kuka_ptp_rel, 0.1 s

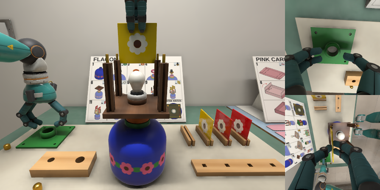R joints 119 27 -69 58 102 -106 -123, 528 13 339, -6 -1 -100, -100 -3 6, 0, tips 0 -8 145, 12 7 146, -12 7 146. L joints 81 53 -68 61 -95 80 -65, 599 313 49, 0 0 -100, 0 -100 0, 48, tips 0 34 130, 12 -32 131, -12 -32 131. Torso joints 453. Base. Head 0 17. Camera 199 0 282, 96 0 -30, 0 -100 0

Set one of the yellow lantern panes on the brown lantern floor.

R: GRIP(0.2)
L: GRIP(48.5)
